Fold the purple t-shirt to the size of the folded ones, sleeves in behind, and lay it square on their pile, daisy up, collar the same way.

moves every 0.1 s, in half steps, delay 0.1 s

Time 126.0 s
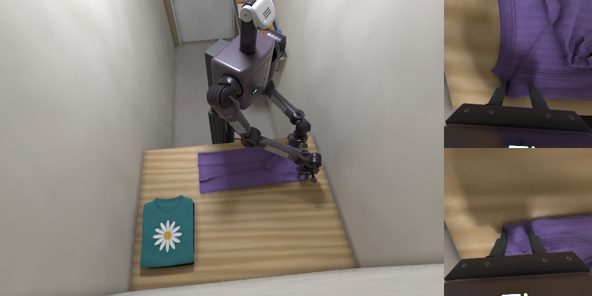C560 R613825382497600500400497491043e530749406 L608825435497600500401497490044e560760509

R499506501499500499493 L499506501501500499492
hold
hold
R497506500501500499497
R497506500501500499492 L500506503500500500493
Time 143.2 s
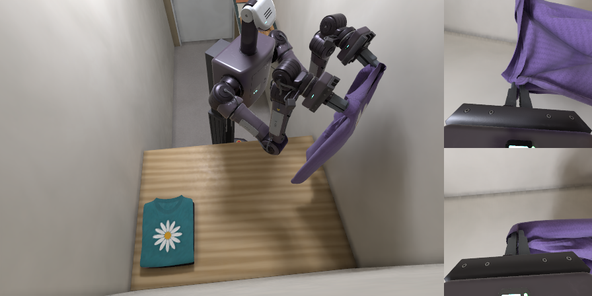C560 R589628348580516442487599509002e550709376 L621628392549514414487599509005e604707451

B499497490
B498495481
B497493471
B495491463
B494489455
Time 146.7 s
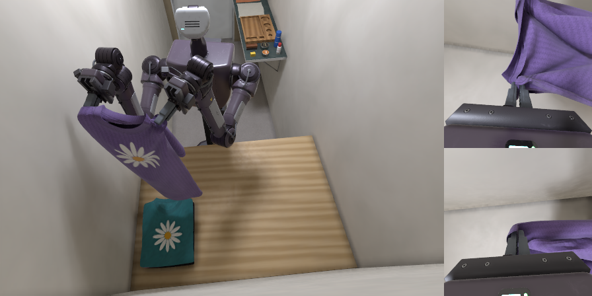C560 R399628348487515402502599515002e404709396 L452628341448514416502599516005e496707384

hold
hold
hold
hold
hold
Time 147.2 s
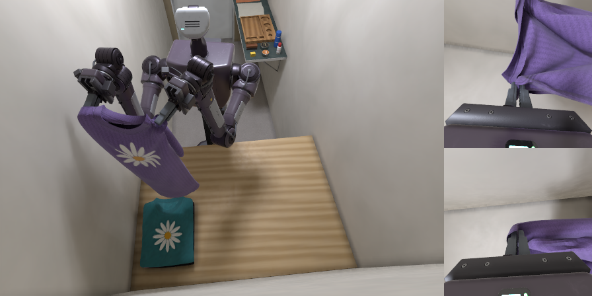C560 R399628348487515402502599515002e404709396 L452628341448514416502599516005e496707384

hold
hold
hold
hold
hold
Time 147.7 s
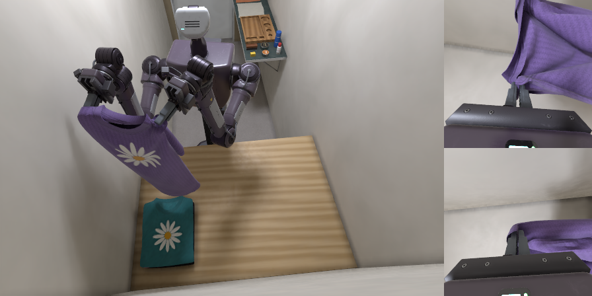C560 R399628348487515402502599515002e404709396 L452628341448514416502599516005e496707384

hold
hold
hold
hold
hold
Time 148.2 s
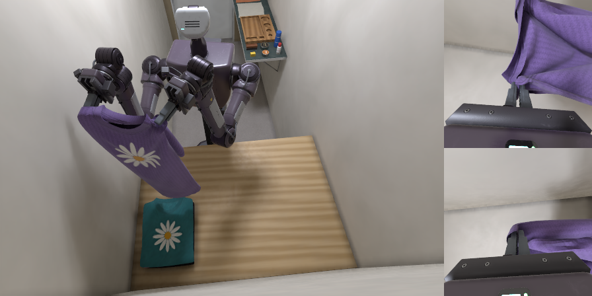C560 R399628348487515402502599515002e404709396 L452628341448514416502599516005e496707384

hold
hold
hold
hold
hold
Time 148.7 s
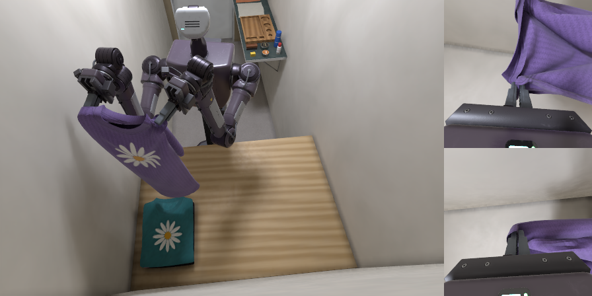C560 R399628348487515402502599515002e404709396 L452628341448514416502599516005e496707384

hold
hold
hold
hold
hold
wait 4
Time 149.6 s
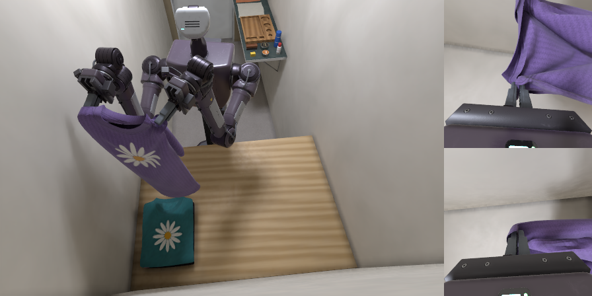C560 R399628348487515402502599515002e404709396 L452628341448514416502599516005e496707384

hold
B504500499
B513501499
B522502500
B527502500
B525502500
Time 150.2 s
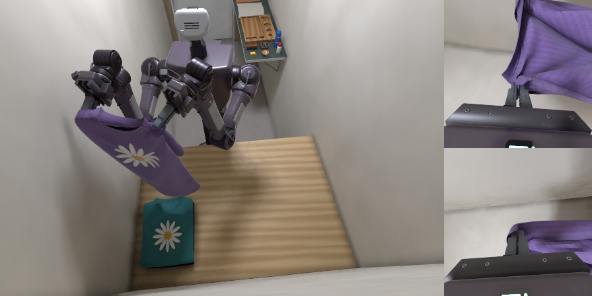C560 R398628340487515402502599515002e403710388 L451628333448514416502599516005e495707376

B517502500
hold
hold
L505490526
hold
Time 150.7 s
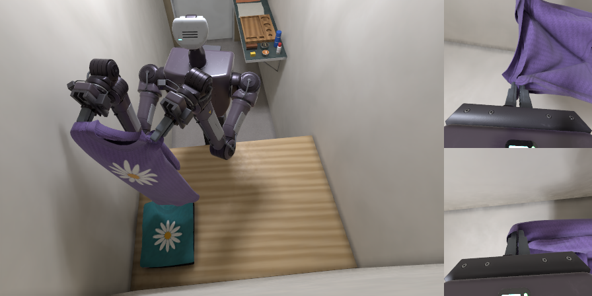C560 R398627338487514402501599514002e403709383 L451627331448514416502599515005e496707371

hold
hold
hold
hold
hold
